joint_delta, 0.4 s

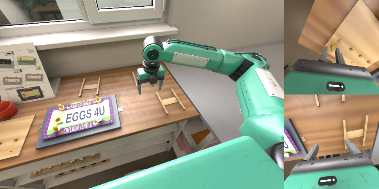R joints 83 43 -76 117 89 -100 74, 500 -167 117, 0 -1 -100, 0 -100 1, 92. L joints 86 94 -92 97 90 -84 27, 432 654 49, 1 -1 -100, 42 -91 1, 26. Torso joints 514. Base. Head -16 48. Camera 130 -20 523, 64 -19 -75, -28 -96 0

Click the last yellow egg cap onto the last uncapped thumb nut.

L500500501503500499503500 B500500500 E500500
